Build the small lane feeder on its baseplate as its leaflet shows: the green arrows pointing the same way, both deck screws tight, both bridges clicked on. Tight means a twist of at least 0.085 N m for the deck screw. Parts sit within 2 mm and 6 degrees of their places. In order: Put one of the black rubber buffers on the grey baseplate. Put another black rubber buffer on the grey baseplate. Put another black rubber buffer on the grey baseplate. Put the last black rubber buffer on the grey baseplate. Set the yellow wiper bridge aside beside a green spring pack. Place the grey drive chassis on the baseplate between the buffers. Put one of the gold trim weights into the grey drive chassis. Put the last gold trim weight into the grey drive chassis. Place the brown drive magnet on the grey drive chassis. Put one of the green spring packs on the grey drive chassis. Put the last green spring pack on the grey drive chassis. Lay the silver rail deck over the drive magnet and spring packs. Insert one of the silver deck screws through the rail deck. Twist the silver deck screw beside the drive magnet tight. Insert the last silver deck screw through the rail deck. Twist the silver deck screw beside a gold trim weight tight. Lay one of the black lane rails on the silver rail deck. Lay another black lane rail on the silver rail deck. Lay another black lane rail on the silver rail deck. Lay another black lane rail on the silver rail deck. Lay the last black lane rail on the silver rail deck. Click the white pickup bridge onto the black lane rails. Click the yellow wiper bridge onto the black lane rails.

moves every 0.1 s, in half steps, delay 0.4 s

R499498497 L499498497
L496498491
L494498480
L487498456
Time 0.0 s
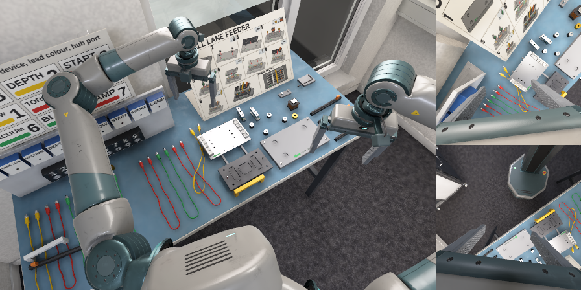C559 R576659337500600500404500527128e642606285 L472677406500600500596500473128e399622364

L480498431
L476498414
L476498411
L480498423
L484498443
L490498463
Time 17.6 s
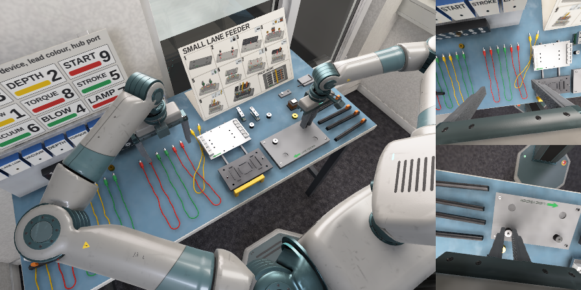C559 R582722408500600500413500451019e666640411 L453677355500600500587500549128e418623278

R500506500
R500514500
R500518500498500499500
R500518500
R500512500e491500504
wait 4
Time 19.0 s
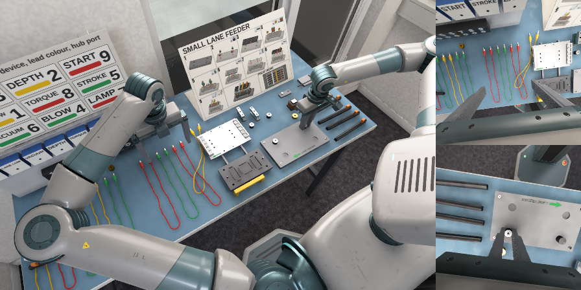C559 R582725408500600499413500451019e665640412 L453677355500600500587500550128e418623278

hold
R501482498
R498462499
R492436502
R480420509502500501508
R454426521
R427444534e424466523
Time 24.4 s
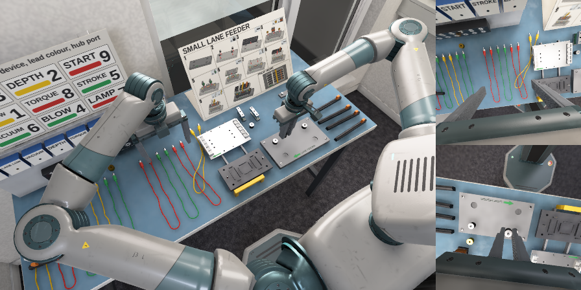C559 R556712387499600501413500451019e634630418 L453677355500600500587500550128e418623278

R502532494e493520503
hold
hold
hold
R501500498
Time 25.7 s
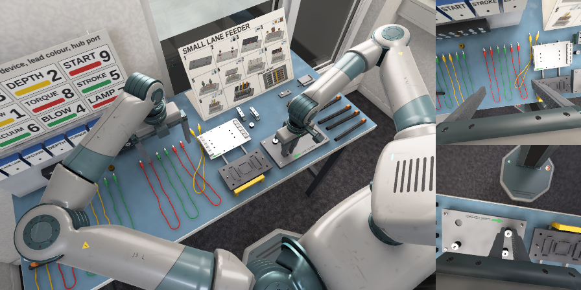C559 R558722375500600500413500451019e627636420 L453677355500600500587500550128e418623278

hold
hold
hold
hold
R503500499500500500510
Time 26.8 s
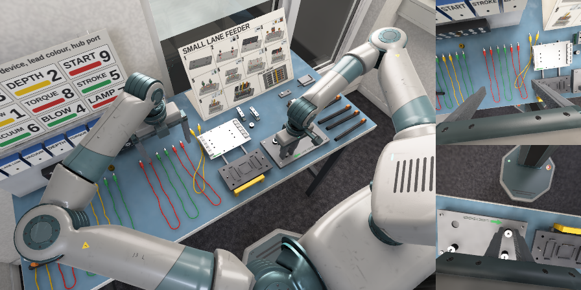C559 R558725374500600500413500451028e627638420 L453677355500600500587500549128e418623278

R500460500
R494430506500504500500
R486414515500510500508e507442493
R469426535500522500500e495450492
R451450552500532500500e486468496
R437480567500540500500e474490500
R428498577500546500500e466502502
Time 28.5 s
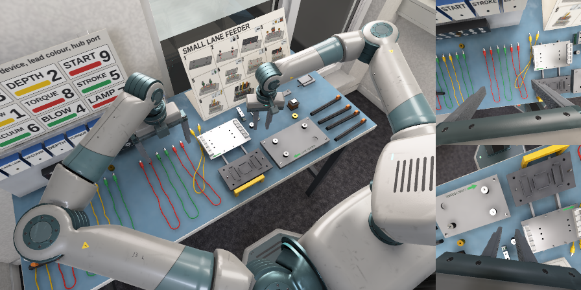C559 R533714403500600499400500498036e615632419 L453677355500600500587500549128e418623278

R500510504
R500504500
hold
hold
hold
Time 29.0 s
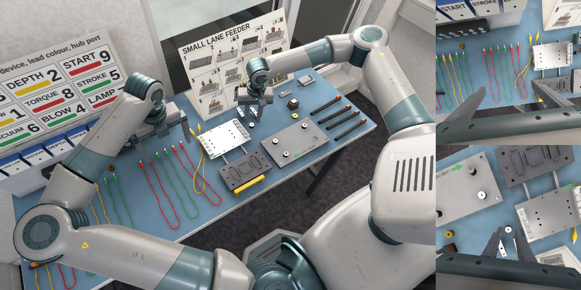C559 R527719413500600499400500500036e611635419 L453677355500600500587500549128e418623278

R503508499501500498500
R504520500
R504532500
R504538500
R503538499
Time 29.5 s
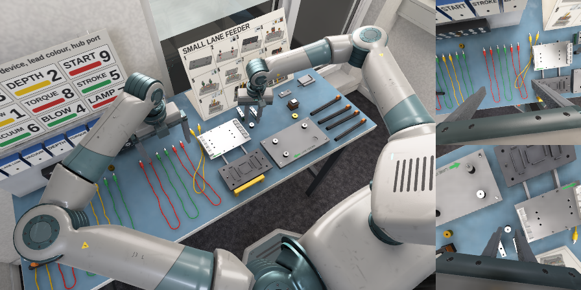C559 R527719413499600500400499500036e611636419 L453677355500600500587500550128e418623278

R503532499
hold
R504510498
hold
R503500499500500500464
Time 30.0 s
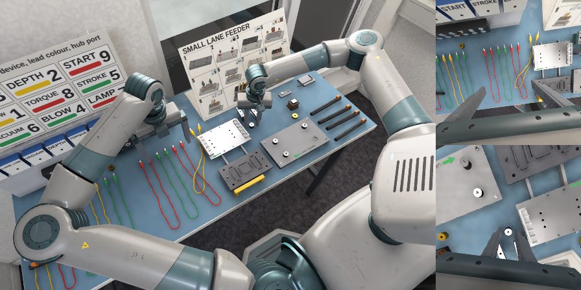C559 R527726413500600500400500500036e610639419 L453677355500600500587500550128e418623278

hold
hold
hold
hold
hold
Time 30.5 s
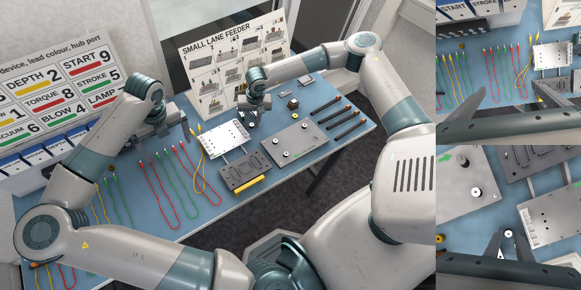C559 R527728413500600500400500500019e610641419 L453677355500600500587500549128e418623278

hold
hold
R503498499
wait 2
R504478498
R506456499
R512420496
R527400491
R555402480
R589424471e582452497
R617454460
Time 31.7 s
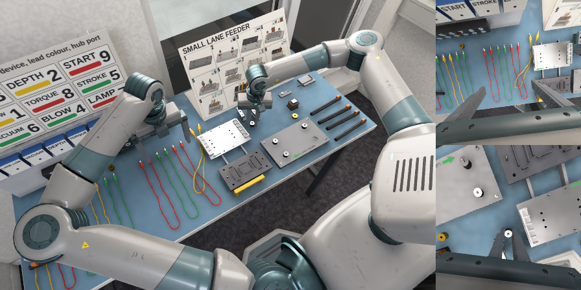C559 R527724413500600500400500500019e610639419 L453677355500600500587500549128e418623278

R634474457
R643486453
R647492451
R647494451
R647496451e640504470
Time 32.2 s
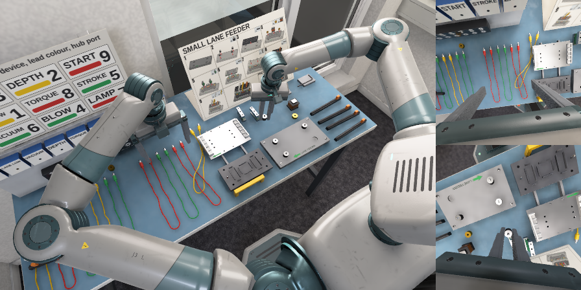C559 R541709409500600501400500500019e622630419 L453677355500600500587500549128e418623278

R647498451
R644504451
R627526457
R603552464
R568572474
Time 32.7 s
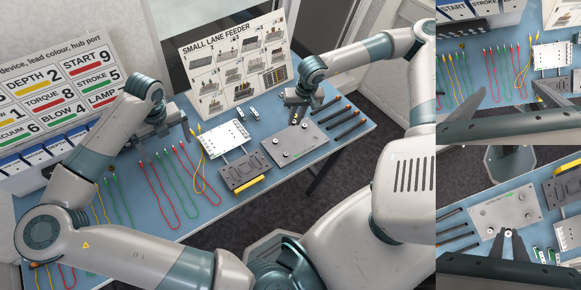C559 R569708400499600501400499500019e649630416 L453677355500600500587500550128e418623278

R537574486e529540492
R516556493e507526500
R507534497
R502516497
hold
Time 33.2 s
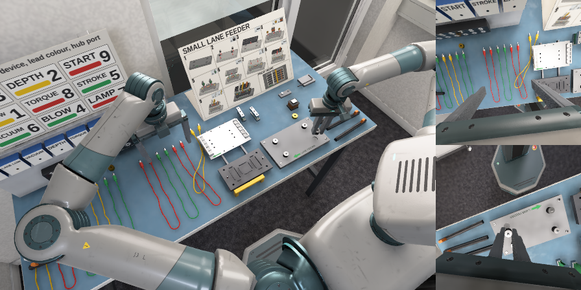C559 R589716393500600500400500500019e672635408 L453676355500600500587500550128e418623278

hold
hold
hold
hold
hold
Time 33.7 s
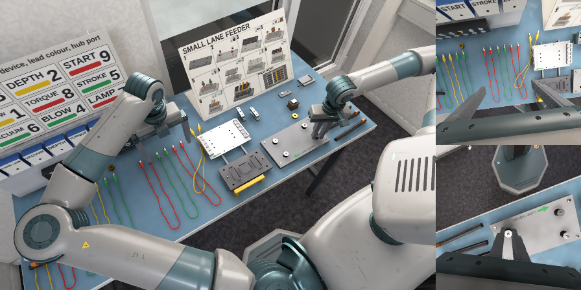C559 R591722393500600500400500500019e673639408 L453677355500600500587500549128e418623278

R499498497
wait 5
R499506497
R499512497
R499518497
R498518499
hold
hold
R501502498
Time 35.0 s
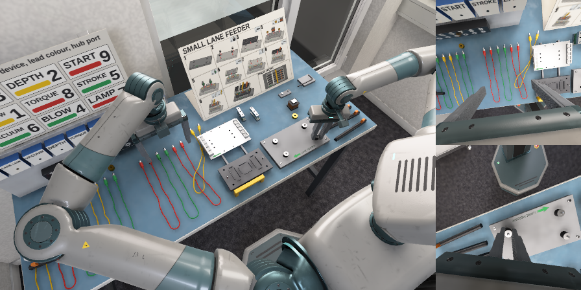C559 R590723393500600500400500500019e672639408 L453677355500600500587500549128e418623278

hold
hold
R501500498499500502510
R501500498499500502509
hold
hold
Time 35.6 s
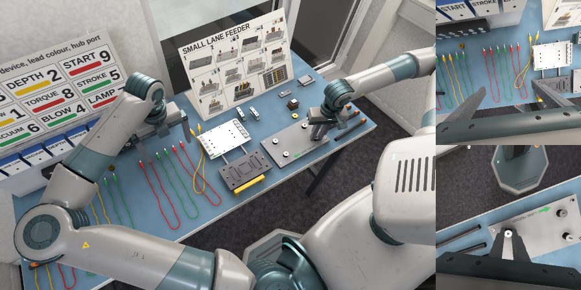C559 R590725393500600500400500500019e672641409 L453677355500600500587500549128e418623278

hold
hold
R501480498 L496498481
R499458497 L490498460
R493422493500504500500 L478498427
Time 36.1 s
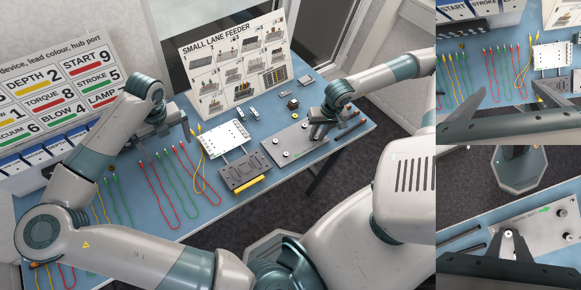C559 R590725393500600500400500500028e672641408 L453677355500600500587500550128e418623278

R480396487500508500495e485442502 L469498400
R454392476501518498500 L464498385
R426404463501528498500 L465498386
R401432451501538498500 L472500409
R383456445500544500500e347444541 L479500435
R374474437500548500500e333450536 L488500462
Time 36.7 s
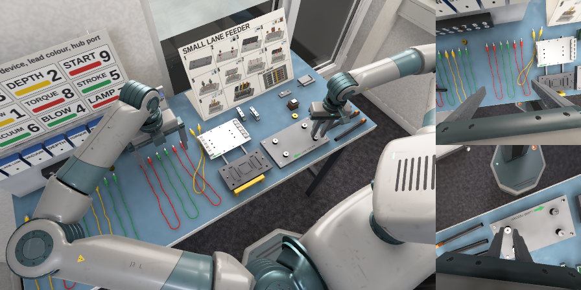C559 R589716393499600500400499502023e672637408 L451677346500600500587500550128e416624270

R373482434499550502500e329454524
R376486427499550502500e328460514 L501498491
R378486423499550502500e331460502
R380486417499550502500
R383486412499550502500
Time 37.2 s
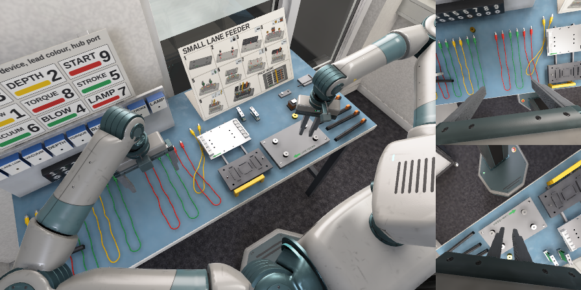C559 R571703384500600501403500526023e649624414 L445677330500600500587500550128e414628253

R388486408499550502500
R393488404499550502500
R395490401501550503500e349472454
R399498398501550503500e353474445
R409522407501546503500e363492447
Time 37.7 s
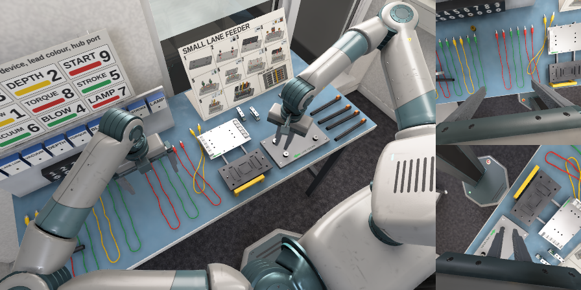C559 R547700369501600500418500557023e615616415 L445677329500600500587500549128e414628252

R424550421499538502500e381518456
R450574445499526502500e409538471
R471584467499516502500
R489570484
R497548493
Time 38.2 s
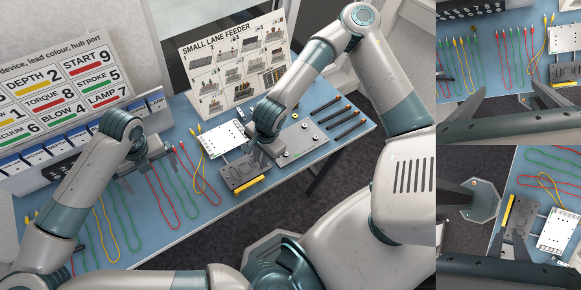C559 R526699350501600501441500581023e585610406 L445677329500600500587500550128e414628252

R500526496
hold
hold
R503502499
hold
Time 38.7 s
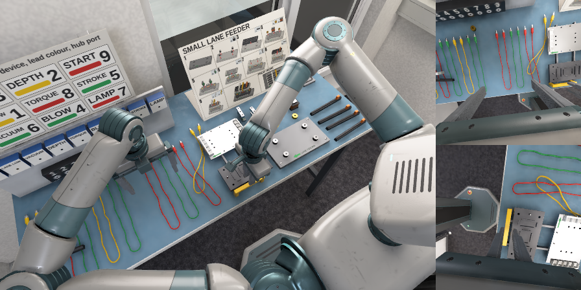C559 R519713343501600500451500587023e572617402 L445677329500600500587500550128e414628252

hold
hold
R503498499
hold
hold
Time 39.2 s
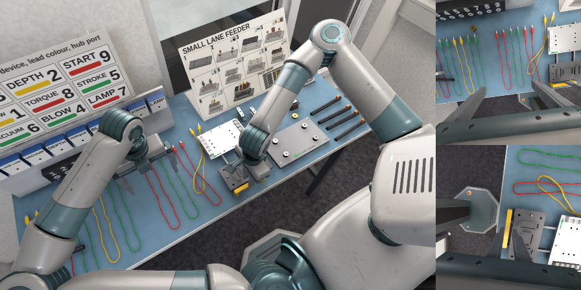C559 R519715343500600500451500587023e572619403 L445677329500600500587500550128e414628252

R504498500
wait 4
R505512496500500500507
R506526494
R507538493
R506538494
R505528496
hold
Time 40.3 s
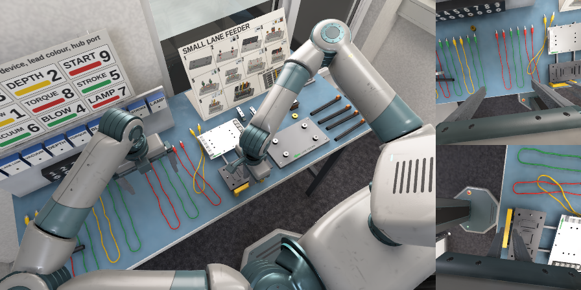C559 R519715343500600500451500587030e572619403 L445677329500600500587500550128e414628252

hold
R503502499500498500470
hold
hold
hold
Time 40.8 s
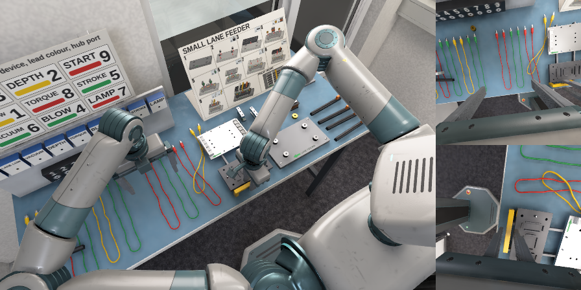C559 R519721343500600500451500587030e570623403 L445677329500600500587500550128e414628252

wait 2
R501480498
R503458499
R503422502
R509396508500494500500e536434499
R517392522500486500500e552432504
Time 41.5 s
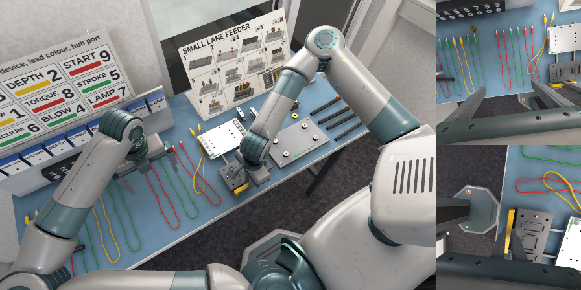C559 R520722343500600500450500587013e570624403 L445677329500600500587500550128e414628252

R526406538500476500500e566450516
R536438556500466500500e576482529
R542468569500458500500e581504537
R546492577500452500500e583520541
R547504579500450500500
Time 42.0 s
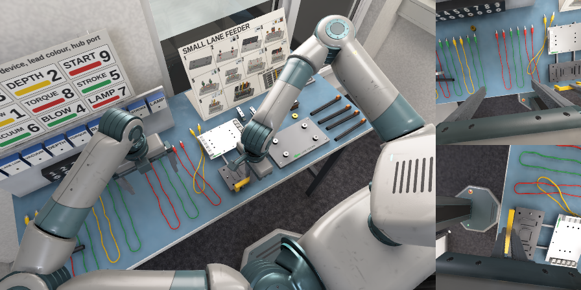C559 R520708344500600500448500585013e575614403 L445677329500600500587500549128e414628252

R550510579500450500500
R550512579501450498500
R551512580501450498500
R549512580500450500500
R549512580500450500500
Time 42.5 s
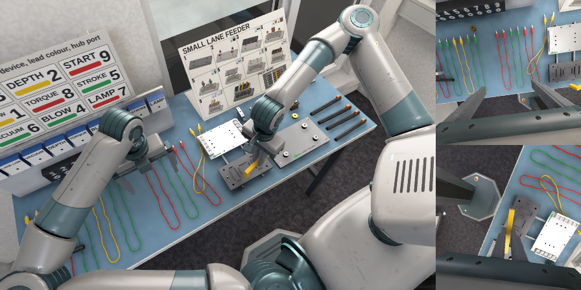C559 R527701357500600500427500568013e591614410 L445677329500600500587500549128e414628252

R549512580502450501500e584526517
R550514579502450501500e581524513
R550514581503450499500
R550514581501450498500
R550512581501450498500
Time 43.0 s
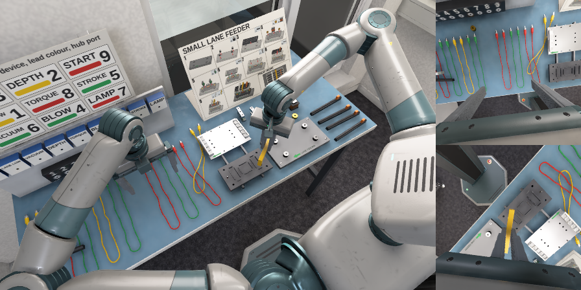C559 R536704372500600499408500540013e608620416 L445677329500600500587500549128e414628252

R549512580500450500500
R550512579500450500500
R550514579500450500500
R549512580502450501500e561518496
R549512580502452501500
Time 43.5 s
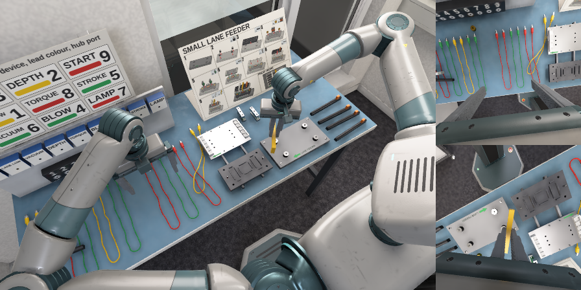C559 R545706388500600500400500507013e624625418 L445677329500600500587500549128e414628252

R546512581502452501500
R538512583501456498500
R522510585501462498500
R496508592501474498500
R476508594
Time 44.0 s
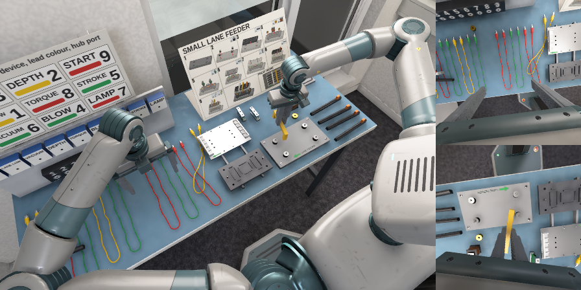C559 R554709404500600500403500474013e638630418 L445677329500600500587500550128e414628252

R471524579502492501500
R476540556
R485542531
R494532513e486512503
R498518503
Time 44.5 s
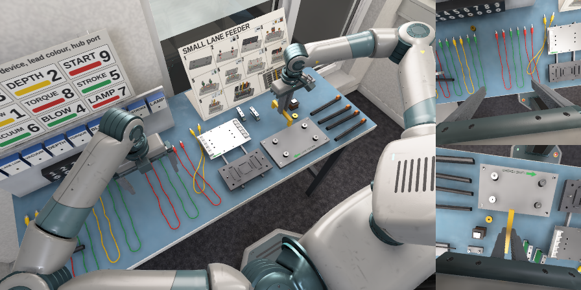C559 R557711421500600499412500452013e641633418 L445677329500600500587500550128e414628252

R500508500
hold
hold
hold
hold
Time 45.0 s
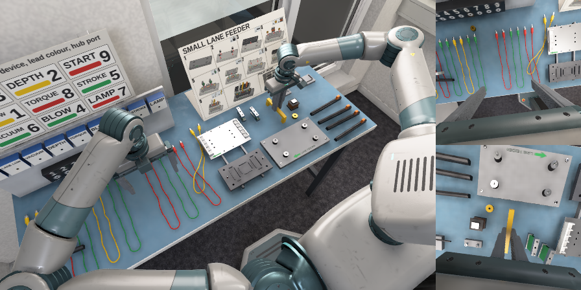C559 R554718429500600500413500451013e637637419 L445677329500600500587500549128e414628252

hold
hold
R501500498
hold
hold
R501498498
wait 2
R501504498
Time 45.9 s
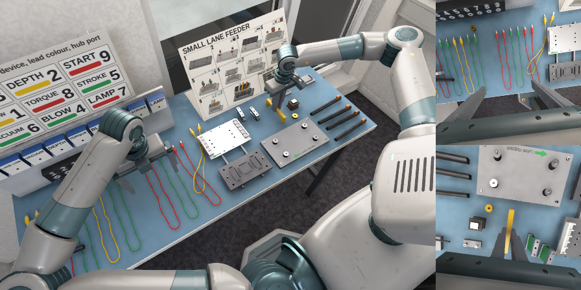C559 R553719429500600500413500451013e637637419 L445677329500600500587500550128e414628252

R501510498
R501514498
R499516497
hold
hold
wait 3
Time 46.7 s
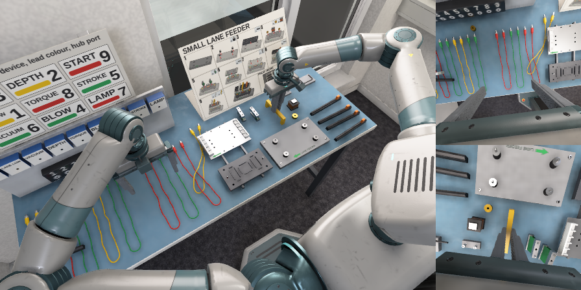C559 R553721428500600500413500451013e637638419 L445677329500600500587500550128e414628252

R503500499500500500513
hold
hold
hold
hold
hold
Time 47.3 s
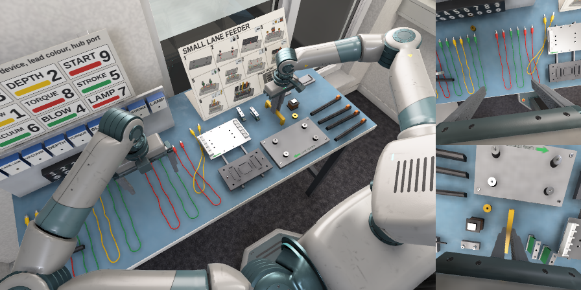C559 R553722428500600501413500451017e637638419 L445677329500600500587500550128e414628252

R501480498
R502456497
R498420492500504500500
R493394484500510500540
R485394467500520500540
R475412449500532500540
R468444435498542499540e464458496
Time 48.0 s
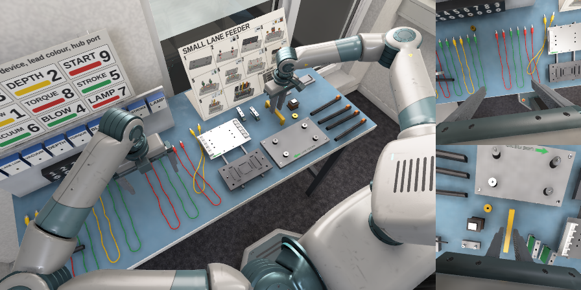C559 R553720428500600500413500451026e637638419 L445677329500600500587500550128e414628252

R463468427498548499540
R460484421498552499522
R460490418500552500500
R459492415500554500500
R460494418499554502500
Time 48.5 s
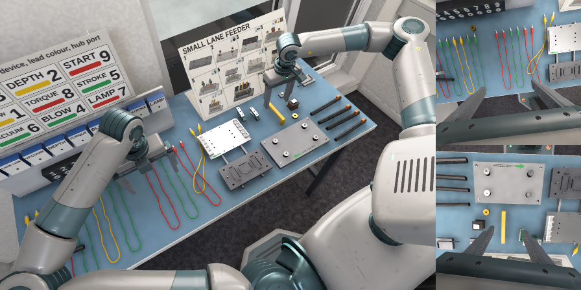C559 R550703422500600501407500464094e635628418 L445677329500600500587500550128e414628252

R458494417499554502500
R458496417499554502500e442478494
R460494418499554502500
R461494416500554500500
R461494416500554500500
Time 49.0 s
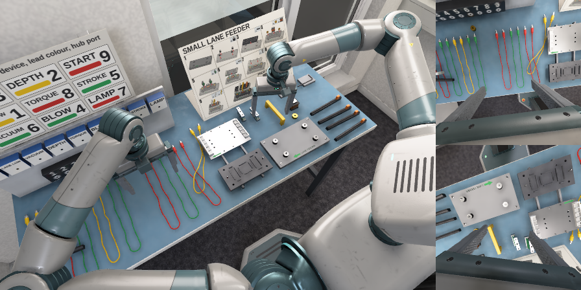C559 R541700406501600500400501499116e625624418 L445677329500600500587500550128e414628252

R461494416500554500500
R460496418499554502500
R460496418499554502500
R460494418499554502500e425476476
R460494418499554502500e423474473
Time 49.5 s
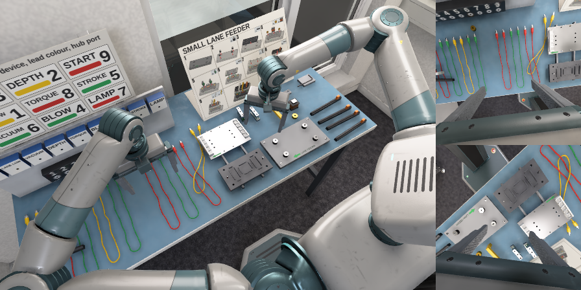C559 R533700390500600500406500535116e613619416 L445677329500600500587500550128e414628252

R460498418499552502500e424474471
R461506419499552502500
R465530428499546502500
R472558440500540500500
R482582458500528500500
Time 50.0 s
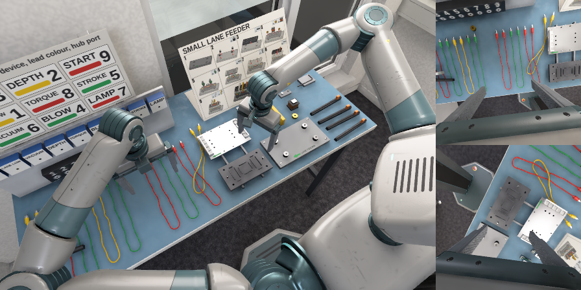C559 R525699375500600500425500566116e599614412 L445677329500600500587500550128e414628252

R491590473
R497572486499508502500
R500548493
R502524497
R502512497
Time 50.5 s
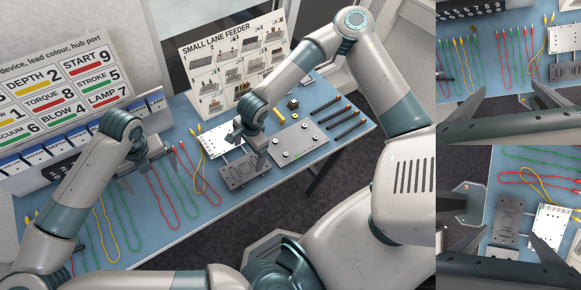C559 R518706361500600500448500586116e585614407 L445677329500600500587500550128e414628252

hold
R503502499
hold
hold
hold
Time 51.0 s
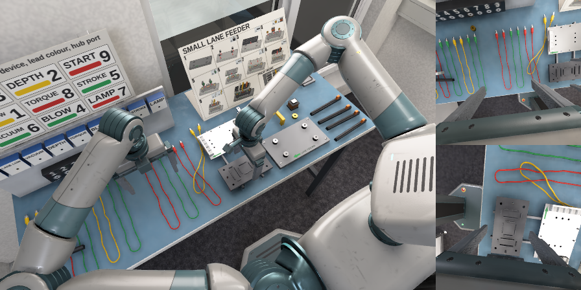C559 R517716360500600500451500587116e581620408 L445677329500600500587500549128e414628252

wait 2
R502510501
R502522501e493512500
R502536501
R502542501
R502540501
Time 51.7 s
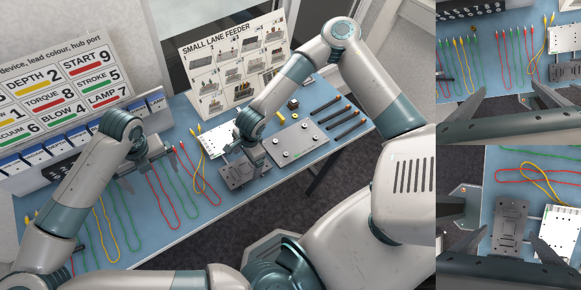C559 R517716360500600500451500587116e581621408 L445677329500600500587500550128e414628252

R503534499
R503522499
hold
R501504498
R501500498500500500460
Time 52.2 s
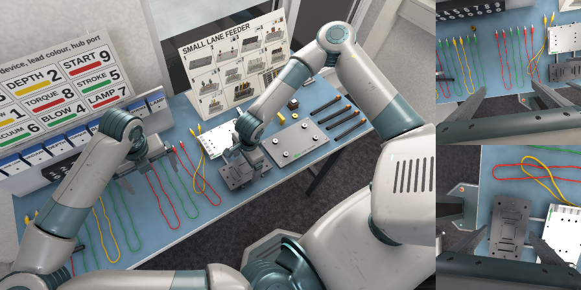C559 R517723360500600500451500587116e580624408 L445677329500600500587500550128e414628252

R503500499500500500460
R503498499500500500460
R503498499500500500490
R503498499500500500490
R503498499500500500490
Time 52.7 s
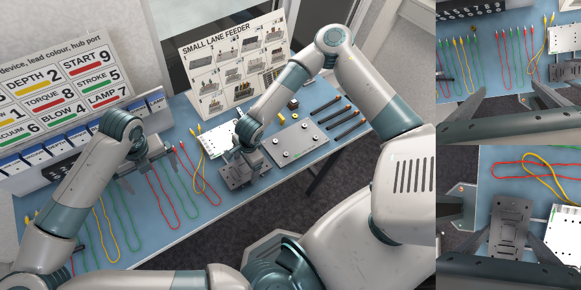C559 R517726360500600500451500587100e579626408 L445677329500600500587500549128e414628252

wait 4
R503482499
R504462500
R513430506
R529408514
R557406529e577442513
R581422544e603450520
R603446558e625466527
R615462565e637480527
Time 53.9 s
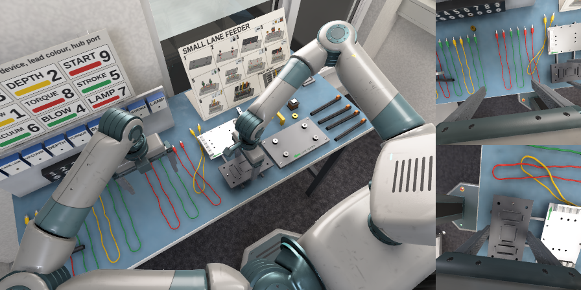C559 R517720361500600500451500587100e580624408 L445677329500600500587500549128e414628252

R620472569e645492525
R622476570e649496518
R623478568e652500511
R623480568e652508503
R621484567e653514497
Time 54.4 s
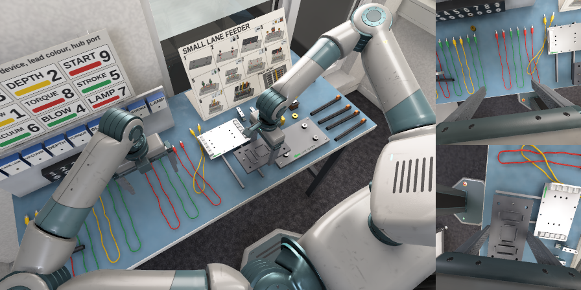C559 R534708371499600500451500587100e600615412 L445677329500600500587500549128e414628252

R617492566e647520491
R601516557e621530491
R581540544e589542494
R552560526e547544501
R528564513
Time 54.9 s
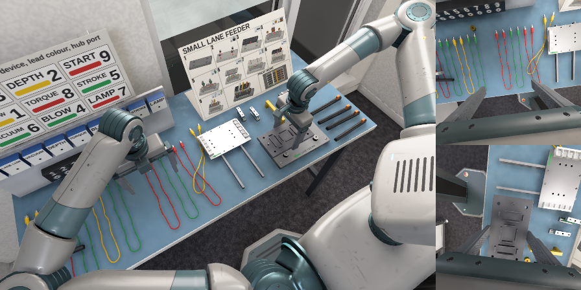C559 R557705384499600500451500587100e630615415 L445677329500600500587500549128e414628252

R511548505
hold
R503510499
hold
hold
